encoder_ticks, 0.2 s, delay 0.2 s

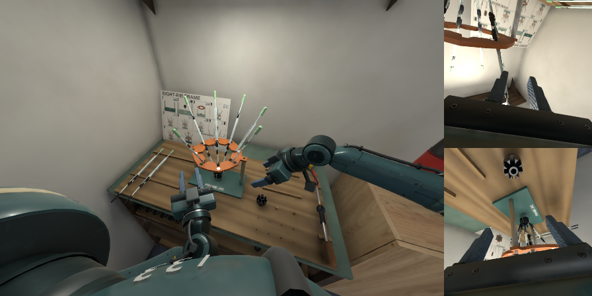R joints 78 32 -88 101 83 -53 -9, 479 7 934, 16 55 -82, -97 26 -1, 96. L joints -9 23 -48 132 -85 -88 72, 362 221 983, 82 57 7, -57 82 -1, 36. Torso joints 404. Base. Head 19 40. Camera 110 27 1342, 72 25 -64, 33 -95 0
2931,2417,1048,3192,2993,1449,1950,96,1948,2305,1507,3552,1085,1050,2864,36,404,0,0,2048,2264,2504

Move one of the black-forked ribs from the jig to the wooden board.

2932,2417,1049,3193,2993,1449,1951,96,1960,2547,1461,3478,920,1186,3217,36,404,0,0,2048,2264,2504
